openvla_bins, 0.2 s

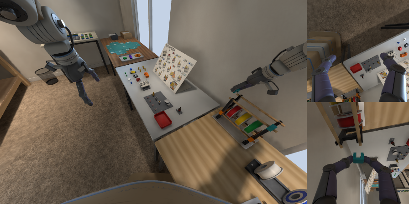R 450 -68 550, -8 32 94, -97 18 -15, 19, tips 0 -17 145, 0 19 146. L -255 -51 437, 1 53 85, -9 -84 53, 115, tips 0 66 146, 0 -65 146. Base. Camera 1397, 0 -67 -74

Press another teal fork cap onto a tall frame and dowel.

130 127 128 128 127 127 9 128 128 128 128 128 128 128 128 128 128 128 128 233 128 128 128 128 128 128 128 128 128
